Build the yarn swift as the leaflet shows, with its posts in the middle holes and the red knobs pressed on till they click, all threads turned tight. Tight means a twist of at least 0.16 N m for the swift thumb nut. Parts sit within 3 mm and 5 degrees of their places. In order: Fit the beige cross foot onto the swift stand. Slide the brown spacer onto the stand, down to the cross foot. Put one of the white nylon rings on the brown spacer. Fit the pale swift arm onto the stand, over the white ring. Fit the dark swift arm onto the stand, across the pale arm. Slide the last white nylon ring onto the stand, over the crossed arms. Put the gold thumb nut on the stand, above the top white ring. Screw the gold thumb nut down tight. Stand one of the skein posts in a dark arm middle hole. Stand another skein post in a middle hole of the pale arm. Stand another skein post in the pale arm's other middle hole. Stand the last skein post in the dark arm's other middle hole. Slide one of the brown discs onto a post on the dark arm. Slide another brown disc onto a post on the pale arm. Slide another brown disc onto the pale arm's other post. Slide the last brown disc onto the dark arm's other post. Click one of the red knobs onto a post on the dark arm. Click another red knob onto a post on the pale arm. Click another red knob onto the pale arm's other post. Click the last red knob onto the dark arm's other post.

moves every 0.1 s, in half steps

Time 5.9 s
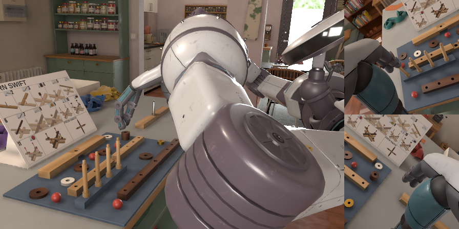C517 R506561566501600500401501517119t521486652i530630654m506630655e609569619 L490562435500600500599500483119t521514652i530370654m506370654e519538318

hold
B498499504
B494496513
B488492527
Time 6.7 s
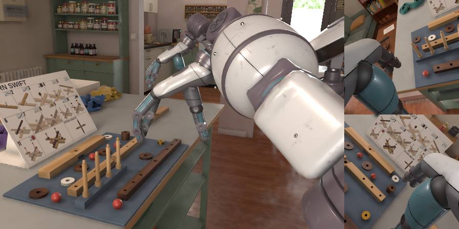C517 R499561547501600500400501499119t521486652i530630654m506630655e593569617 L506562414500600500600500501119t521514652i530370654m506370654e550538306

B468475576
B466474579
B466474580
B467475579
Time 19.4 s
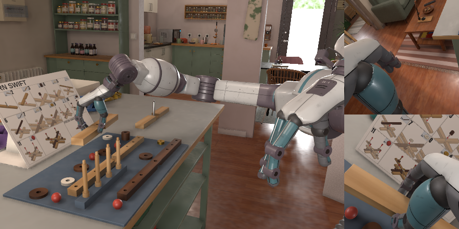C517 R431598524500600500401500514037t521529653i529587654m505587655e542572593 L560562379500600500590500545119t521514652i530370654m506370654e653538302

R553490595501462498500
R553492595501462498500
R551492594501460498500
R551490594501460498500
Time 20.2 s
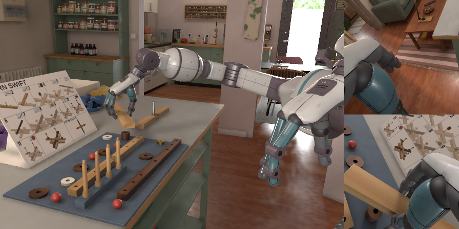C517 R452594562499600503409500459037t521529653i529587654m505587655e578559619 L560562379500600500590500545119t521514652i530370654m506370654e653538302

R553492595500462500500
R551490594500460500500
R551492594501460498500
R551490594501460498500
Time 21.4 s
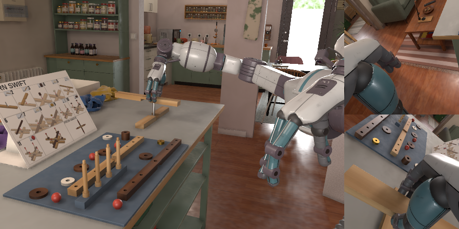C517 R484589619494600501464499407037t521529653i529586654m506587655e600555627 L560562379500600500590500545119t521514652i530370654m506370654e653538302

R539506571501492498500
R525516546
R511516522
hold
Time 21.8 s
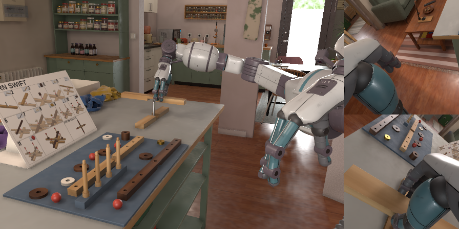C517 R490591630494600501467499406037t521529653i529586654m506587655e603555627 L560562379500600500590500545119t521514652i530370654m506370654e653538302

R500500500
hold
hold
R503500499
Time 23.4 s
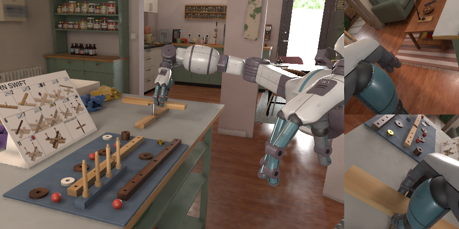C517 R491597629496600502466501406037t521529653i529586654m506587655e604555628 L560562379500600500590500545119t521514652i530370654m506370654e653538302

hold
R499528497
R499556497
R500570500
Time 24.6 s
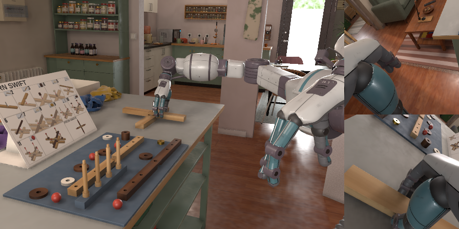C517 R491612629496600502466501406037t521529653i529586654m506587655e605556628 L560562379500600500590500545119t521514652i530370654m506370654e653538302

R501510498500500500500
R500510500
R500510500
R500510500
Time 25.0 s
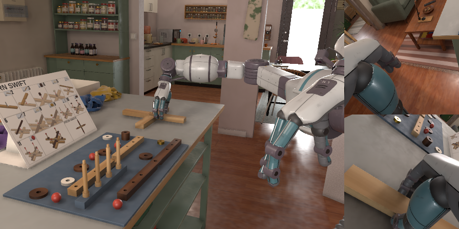C517 R491615629496600502466501406037t521529653i529586654m506587655e605557628 L560562379500600500590500545119t521514652i530370654m506370654e653538302

R501510498
hold
hold
R500498500
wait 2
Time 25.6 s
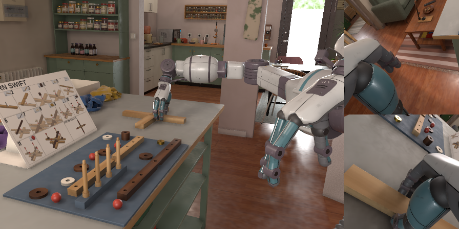C517 R491616629496600502466501406037t521529653i529586654m506587654e605557628 L560562379500600500590500545119t521514652i530370654m506370654e653538302

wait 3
R500498500500500500500t502521495i500487497m500493498
Rt500502500i500499500m500499500
Rt500499500i500501500m500501500
hold
Rt500500499i500501500m500501500
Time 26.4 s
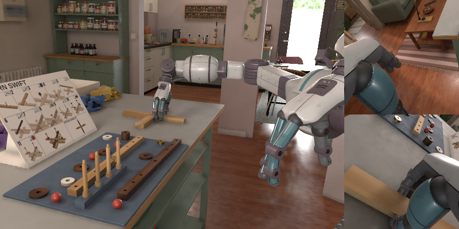C517 R491615629496600502466501406042t521526653i529588655m506589655e605557628 L560562379500600500590500545119t521514652i530370654m506370654e653538302

R500494500m500501500
R498468495t500497500i500504500m500505500
R494440485t500500501i501500500m500499499
R483422461500506500500t501505500i500496499m500496499
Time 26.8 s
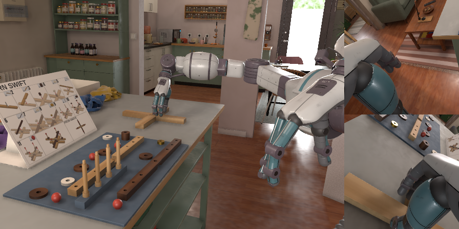C517 R490607627496600502465501406045t521525653i530590655m506590654e605556628 L560562379500600500590500545119t521514652i530370654m506370654e652538302

R471422436498514499500t501513498i500491499m500493499
R460438414499522497500t500502500i500499500m500500501
R455458403499526497500m500502501
R453476394498528499500i500504501m500502500
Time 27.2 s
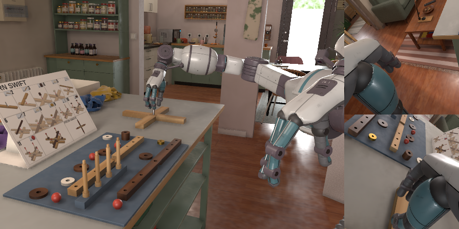C517 R482596610498600502451501413038t521529653i530587654m506588655e602554627 L560562379500600500590500545119t521514652i530370654m506370654e653538302

R449486393497530501500
R450494391497530501500
R450496391497528501500e468506492
R450498391497528501500e465508490
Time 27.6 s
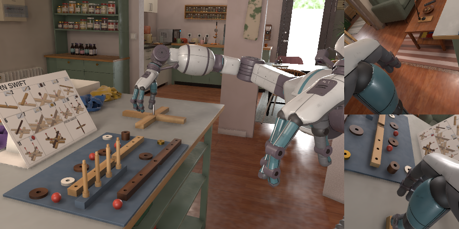C517 R472594588500600501434501425040t521528653i530588655m506588654e597554626 L560562379500600500590500545119t521514652i530370654m506370654e652538302

R448498390499530502500e455512487
R450502391499530502500
R450504391497528501500
R453522394497526501500
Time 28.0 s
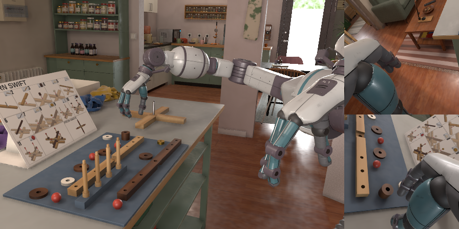C517 R462595565501600500420501440040t521528653i530588655m506588654e586557623 L560562379500600500590500545119t521514652i530370654m506370654e652538302

R457536404499522502500
R468550433499514502500
R482552463499508502500
R495538488
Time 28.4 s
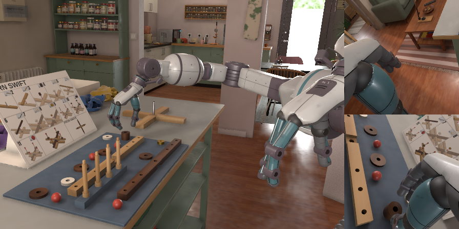C517 R456604553501600500415501447040t521528653i530588655m506588654e578559619 L560562379500600500590500545119t521514652i530370654m506370654e652538302

hold
hold
hold
R498520499499500502500
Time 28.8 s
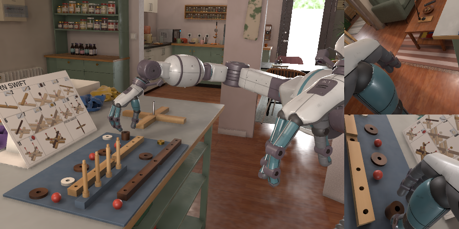C517 R456605553500600499415500447040t521528653i530588655m506588654e578559619 L560562379500600500590500545119t521514652i530370654m506370654e653538302

R498536499t500503500i500497500m500499500
R499540502t500506500i500494500m500496500
R499528502t500506500i500494500
R500516500t500505500i500494500m500496500
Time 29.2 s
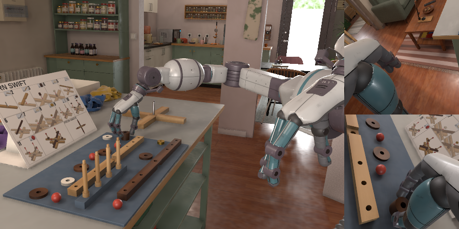C517 R456612553500600499415499447030t521533653i530583655m506585654e578559619 L560562379500600500590500545119t521514652i530370654m506370654e653538302

Rt500504500i500494500m500496500
R500502500t500499500i500498500m500496501
Rt501506498i500494498m500499499
Rt502522494i500486496m500495498
Rt504535488i499478492m500491496
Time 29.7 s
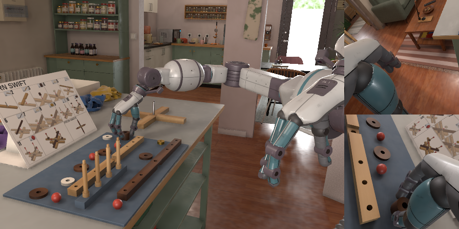C517 R456613553499600499415499447025t521535653i530579655m506582654e578559619 L560562379500600500590500545119t521514652i530370654m506370654e653538302

R501496503t504537486i499476491m500489496
R503478511t504537485i499475490m501487495
R505458523
R515448552500506500500t505536486
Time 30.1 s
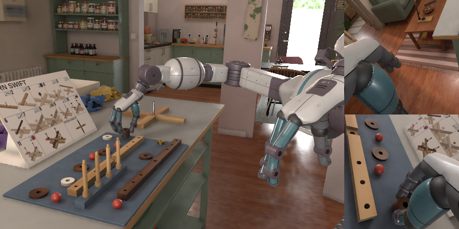C517 R457609555499600499415499447023t521537653i530579655m506582654e580558620 L560562379500600500590500545119t521514652i530370654m506370654e653538302

R523448579500510500500e549482520
R530456600500516500500e558482523
R531464606500518500500e565476522
R530472608500520500500e565472519
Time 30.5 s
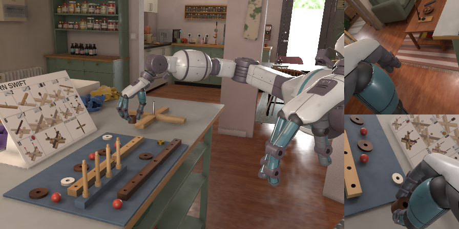C517 R462599574499600499410499456023t521537653i530579655m506582654e591554624 L560562379499600500590501545119t521514652i530370654m506370654e653538302

R530474608501522498500e558478515
R530472608501522498500
R532472609501522498500
R532472609500522500500
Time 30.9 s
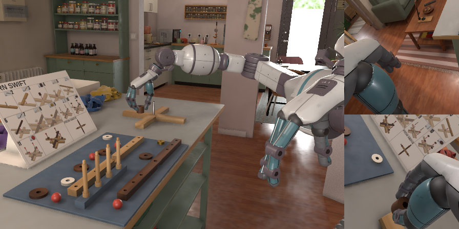C517 R469594595500600499405499470023t521537653i530578655m506582654e603550627 L560562379500600500590500545119t521514652i530370654m506370654e653538302

R532474609500522500500
R530474608501522498500
R529474605501520498500e538494505
R529476602503516499500
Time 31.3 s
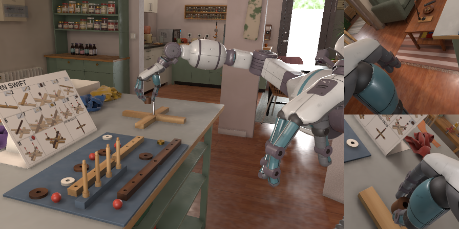C517 R475588617500600499401500485023t521537653i530578655m506582654e613546628 L560562379500600500590500545119t521514652i530370654m506370654e653538302

R526484594502510501500
R519498570
R512512541501502498500
R505514516
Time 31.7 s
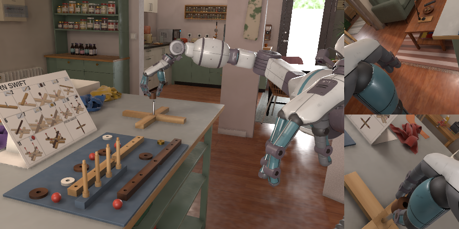C517 R479587632500600499401500490023t521537653i530578655m506582654e617546629 L560562379499600500590501545119t521514652i530370654m506370654e653538302

hold
R500500500
hold
hold
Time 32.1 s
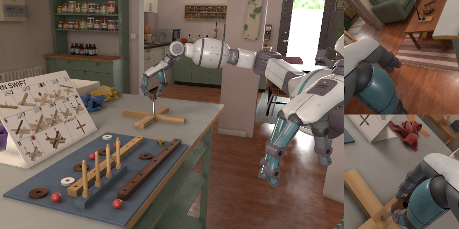C517 R480588633500600500401500490023t521537653i530578655m506582654e617546629 L560562379500600500590500545119t521514652i530370654m506370654e653538302

R504500497498500504500
R507500495497500505500
R508502498
R505504498
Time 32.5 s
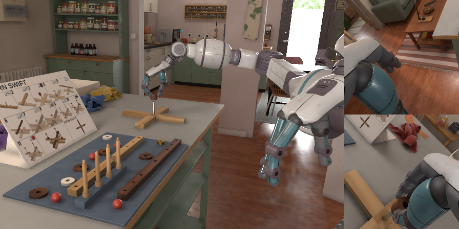C517 R481588632498600499401498490023t521537653i530578655m506582654e619547629 L560562379500600500590500545119t521514652i530370654m506370654e653538302

R500508500
R498512499
R498512499
R500512500
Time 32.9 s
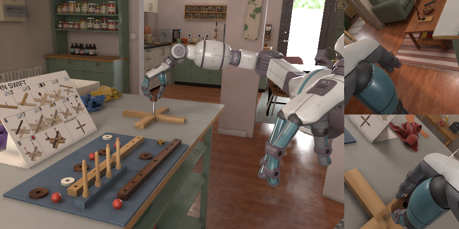C517 R481590632498600499401498490023t521537653i530578655m506582654e619547629 L560562379500600500590500545119t521514652i530370654m506370654e653538302

R500512500
R500512500
R500512500
hold
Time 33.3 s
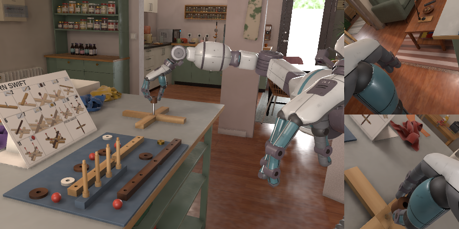C517 R481593632498600499401498490023t521537653i530578655m506582654e619547629 L560562379500600500590500545119t521514652i530370654m506370654e653538302

R500502500499500502500
R500500500
hold
R500504500
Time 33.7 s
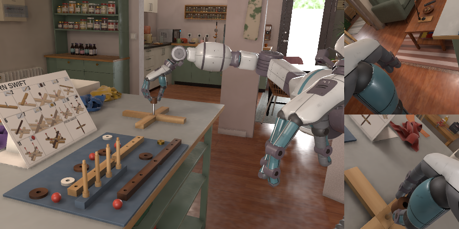C517 R481593632497600498401497490023t521537653i530578655m506582654e620547629 L560562379500600500590500545119t521514652i530370654m506370654e653538302

R500522500
R500544500
R500558500
R500558500
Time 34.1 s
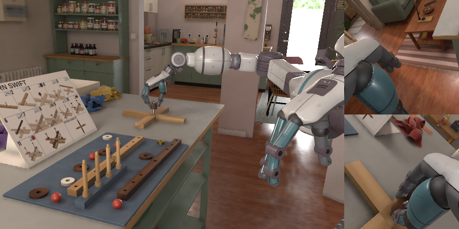C517 R480602632497600498401497490023t521537653i530578655m506582654e620548629 L560562379500600500590500545119t521514652i530370654m506370654e653538302

R500550500
R500538500e499512502
R500522500
hold
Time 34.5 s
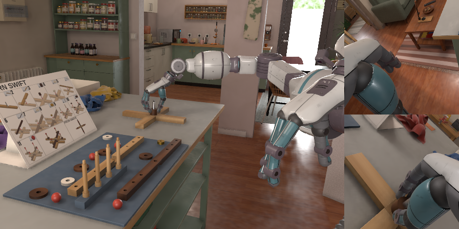C517 R480608632497600498401497490023t521537653i530578655m506582654e620550630 L560562379500600500590500545119t521514652i530370654m506370654e653538302

hold
R500500500t504528490i499481493m500490496
Rt501510498i500493498m500496499
Rt500499500i500501500m500501500
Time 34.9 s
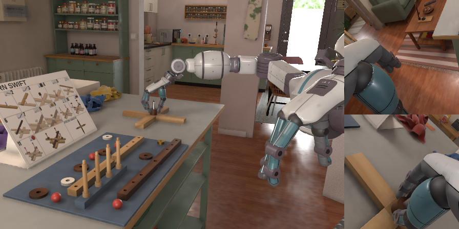C517 R480608632497600498401497490024t521536653i530579655m505583654e620550630 L560562379500600500590500545119t521514652i530370654m506370654e653538302

hold
R500500500m500501500
R498496499t500500499i500501500m500501500
R495482493t500498500i500502500m500503500
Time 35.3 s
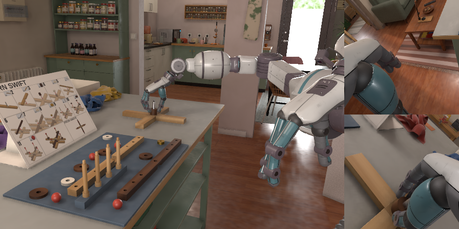C517 R480608632497600498401497490028t521534653i530581655m506585654e620550630 L560562379500600500590500545119t521514652i530370654m506370654e653538302

R491468484t500493500i500508500m500507500
R485466469t500491500
R480474462t501494500i500505500m500503500
R483486473t501498500m500499500
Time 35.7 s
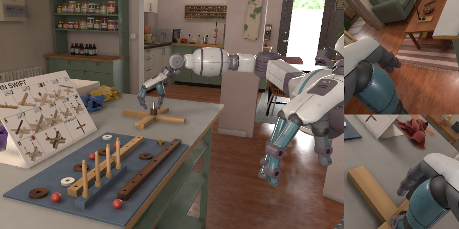C517 R477602626497600498401497490043t521526653i530589655m505591654e618548629 L560562379500600500590500545119t521514652i530370654m506370654e653538302

R492496489t500501500m500498500
Rm500498500
hold
hold
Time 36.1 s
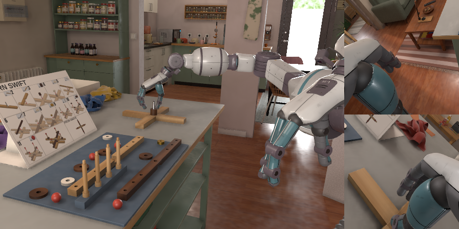C517 R477601625497600498401497490041t521527653i530589655m506589654e617548629 L560562379500600500590500545119t521514652i530370654m506370654e653538302

Rt500496501i499506501m500495498
Rt500484502i497519502m501480484
Rt500470501i494530500m502468462
Rt500467499i493529498m502473452
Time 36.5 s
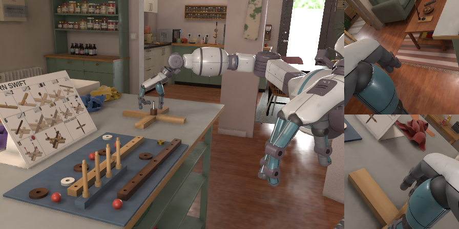C517 R477602625497600498401497490062t521505655i526614656m507560626e617548629 L560562379500600500590500545119t521514652i530370654m506370654e653538302

Rt500475497i494521496m502488463
Ri497511497m501498478
Rm501500490
Rm500500495
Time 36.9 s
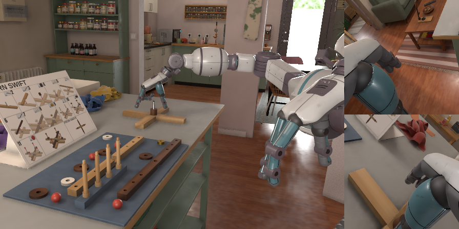C517 R477601625497600498401497490085t521487652i521629653m509554594e617548629 L560562379500600500590500545119t521514652i530370654m506370654e653538302

R497500496t500505501i500498500
R485500474t500509502i500495502
R468502446t500511501i500492502
R453506420t500511500i500491501
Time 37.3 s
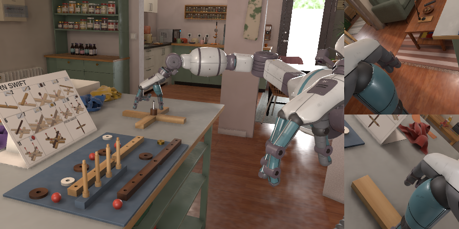C517 R473602618497600498401497490071t521497654i522622655m508554593e614548629 L560562379500600500590501545119t521514652i530370654m506370654e653538302

R444508406501502498500t500510499i500490500
R443504400t500510500i500490500e433514489
R444504399502502501500t500510500i500490500e436520488
R443504400501504503500t501509496i500490499e431524485
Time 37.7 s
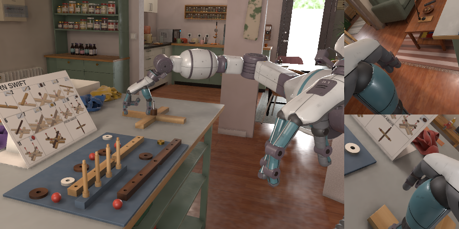C517 R461603598498600499400498491051t521510653i522609655m508554593e601550627 L560562379500600500590500545119t521514652i530370654m506370654e653538302

R444506399t501510489i500490493
R442506398502502501500t502510484i501490488
R442506398502502501500i502491484
R441504399t502505490i503491487
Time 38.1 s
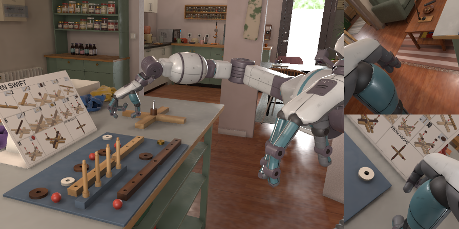C517 R449604578498600499400498493032t524522637i524594639m508554593e585556622 L560562379500600500590500545119t521514652i530370654m506370654e653538302

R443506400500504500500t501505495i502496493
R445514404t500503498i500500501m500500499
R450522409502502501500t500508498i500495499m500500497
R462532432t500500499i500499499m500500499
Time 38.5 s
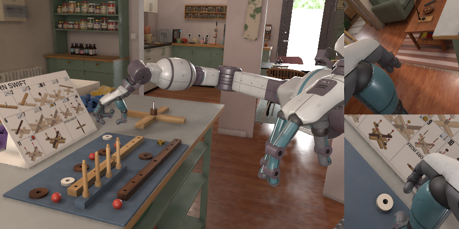C517 R438607559498600499400498495023t524528633i525589636m508554591e568564614 L560562379500600500590500545119t521514652i530370654m506370654e653538302

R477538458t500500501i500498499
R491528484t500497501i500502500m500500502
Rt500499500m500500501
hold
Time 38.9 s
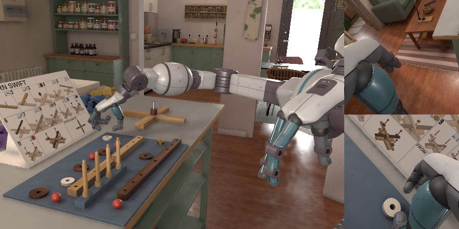C517 R436612555498600500400498495025t524526633i525590635m508554593e564567611 L560562379500600500590500545119t521514652i530370654m506370654e653538302

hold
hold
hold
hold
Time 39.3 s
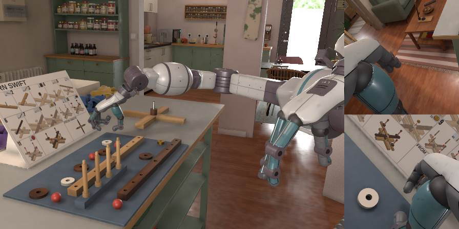C517 R436612555498600500400498495025t524526633i525590635m508554593e564566612 L560562379500600500590500545119t521514652i530370654m506370654e653538302

R500500496499502502500
R504496472499504502500
R509496446499506502500
R514510428502508501500
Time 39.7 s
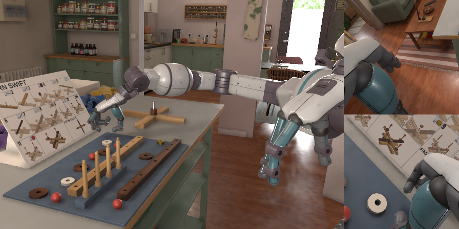C517 R437612548497600499400497498025t524526633i525590635m508554593e563567611 L560562379500600500590500545119t521514652i530370654m506370654e653538302

R513530430502508501500
R509544455
R502546483500502500500t500502500i500498500
R500534500t500505500i501495500
